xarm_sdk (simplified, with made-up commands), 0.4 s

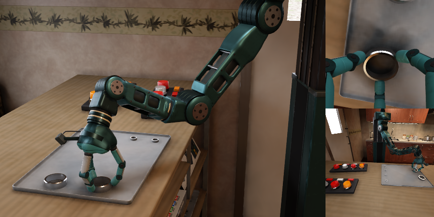R 543 280 866, 0 0 -100, -47 -88 0, 56, tips 0 -34 153, 32 19 152, -32 19 153. Base. Camera 390 1317 1405, -1 -95 -31, -100 2 -1
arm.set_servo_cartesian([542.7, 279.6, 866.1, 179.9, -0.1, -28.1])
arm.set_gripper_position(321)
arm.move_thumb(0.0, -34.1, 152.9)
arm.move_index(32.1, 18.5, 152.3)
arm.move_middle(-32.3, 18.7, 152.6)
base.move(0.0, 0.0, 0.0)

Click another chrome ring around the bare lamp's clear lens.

arm.set_servo_cartesian([546.6, 261.9, 895.2, 179.9, -0.1, -29.6])
arm.set_gripper_position(211)
arm.move_thumb(0.0, 8.0, 127.3)
arm.move_index(-17.8, -10.0, 114.2)
arm.move_middle(17.4, -9.8, 114.0)
base.move(-0.1, 0.0, 0.0)
